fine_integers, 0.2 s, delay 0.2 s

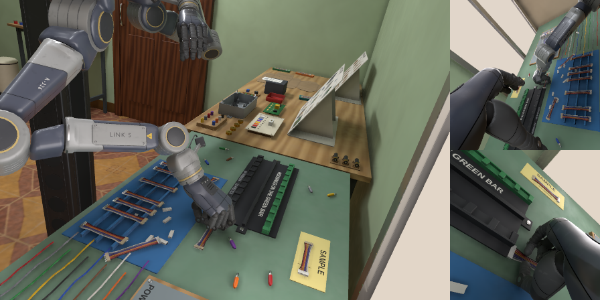R 410 -299 -5, 2 -1 -100, 96 -27 2, 3, tips 15 35 106, 18 59 107, 7 45 63, -10 42 56, -22 41 51. L 251 36 319, 9 -24 -97, -33 91 -26, 96, tips 15 12 123, 21 -106 124, 4 -106 125, -13 -107 122, -28 -104 102. Base. Camera 438 -888 490, -4 90 -44, 99 10 12
40957,-29852,-473,24867,18894,97,258,1538,3464,10614,1827,5897,10730,663,4547,6308,-1042,4200,5644,-2179,4149,5105,25078,3639,31908,-5353,30234,-3936,9600,1510,1201,12308,2107,-10567,12423,401,-10620,12530,-1250,-10689,12155,-2810,-10438,10221,0,0,0

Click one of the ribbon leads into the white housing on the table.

41220,-28344,-821,24821,19099,175,0,2047,5438,9393,2228,4103,9524,667,4467,6372,-1064,4221,5626,-2135,4151,5092,25161,3740,31895,-5356,30241,-3969,9600,1510,1201,12308,2107,-10567,12423,401,-10620,12530,-1250,-10689,12155,-2810,-10438,10221,2,5,0
